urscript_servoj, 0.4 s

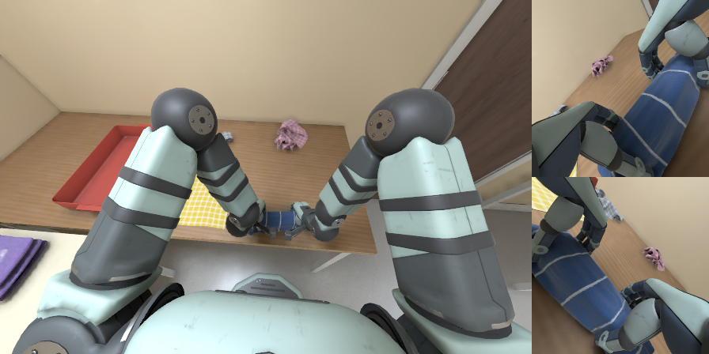R joints 123 -8 18 135 10 49 9, 379 -77 20, -2 11 -99, 98 20 0, 55, tips 14 3 104, 17 71 106, 3 70 105, -11 68 102. L joints 119 -10 34 132 38 46 33, 377 44 22, -1 -12 -99, -99 10 -1, 50, tips 14 9 104, 17 -56 106, 3 -52 106, -10 -48 103. Torso joints 716. Base. Head 5 55. Camera 126 6 639, 57 5 -82, 9 -100 0
servoj([2.1477, -0.1447, 0.3199, 2.3510, 0.1729, 0.8531, 0.1577]) # right
rq_move(83) # right
set_thumb([0.014, 0.003, 0.104]) # right
set_index([0.017, 0.071, 0.106]) # right
set_middle([0.003, 0.070, 0.105]) # right
set_ring([-0.011, 0.068, 0.102]) # right
servoj([2.0790, -0.1752, 0.5855, 2.3093, 0.6651, 0.8036, 0.5804]) # left
rq_move(95) # left
set_thumb([0.014, 0.009, 0.104]) # left
set_index([0.017, -0.056, 0.106]) # left
set_middle([0.003, -0.052, 0.106]) # left
set_ring([-0.010, -0.048, 0.103]) # left
set_torso([0.716])
set_base([0.000, 0.000, 0.0000])
set_head([0.0878, 0.9606])

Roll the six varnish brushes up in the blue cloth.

servoj([2.1450, -0.1453, 0.3189, 2.3561, 0.1734, 0.8604, 0.1590]) # right
rq_move(0) # right
set_thumb([0.013, -0.011, 0.103]) # right
set_index([0.017, 0.088, 0.104]) # right
set_middle([0.003, 0.090, 0.105]) # right
set_ring([-0.011, 0.087, 0.102]) # right
servoj([2.0753, -0.1852, 0.5874, 2.3141, 0.6776, 0.8111, 0.6005]) # left
rq_move(0) # left
set_thumb([0.013, 0.010, 0.103]) # left
set_index([0.018, -0.087, 0.105]) # left
set_middle([0.003, -0.085, 0.106]) # left
set_ring([-0.011, -0.085, 0.103]) # left
